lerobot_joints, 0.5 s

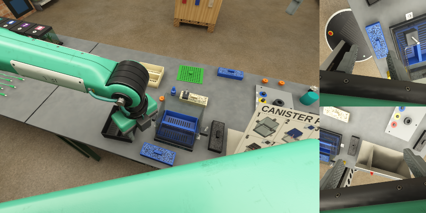R joints -3 124 16 103 126 -93 20, 458 -471 464, 0 0 -100, 0 -100 0, 110. L joints 100 18 -98 131 -86 80 -38, 334 7 204, -1 1 -100, 50 -87 -1, 54. Torso joints 654. Base. Camera 125 -16 633, 55 -11 -83, -19 -98 0
{"right_j1.pos": -2.8, "right_j2.pos": 124.2, "right_j3.pos": 16.3, "right_j4.pos": 102.7, "right_j5.pos": 126.1, "right_j6.pos": -93.2, "right_j7.pos": 19.6, "right_grip.pos": 100, "left_j1.pos": 99.8, "left_j2.pos": 17.6, "left_j3.pos": -98.4, "left_j4.pos": 131.0, "left_j5.pos": -86.1, "left_j6.pos": 80.0, "left_j7.pos": -37.9, "left_grip.pos": 49, "t1.pos": 654.1, "forward.pos": 0.0, "left.pos": 0.0, "turn_left.pos": 0.0}

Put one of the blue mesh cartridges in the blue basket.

{"right_j1.pos": -2.8, "right_j2.pos": 124.4, "right_j3.pos": 16.4, "right_j4.pos": 102.4, "right_j5.pos": 126.3, "right_j6.pos": -93.4, "right_j7.pos": 19.5, "right_grip.pos": 100, "left_j1.pos": 94.3, "left_j2.pos": 10.8, "left_j3.pos": -103.8, "left_j4.pos": 128.5, "left_j5.pos": -94.6, "left_j6.pos": 77.4, "left_j7.pos": -67.7, "left_grip.pos": 49, "t1.pos": 651.3, "forward.pos": -0.1, "left.pos": 0.1, "turn_left.pos": 0.0}
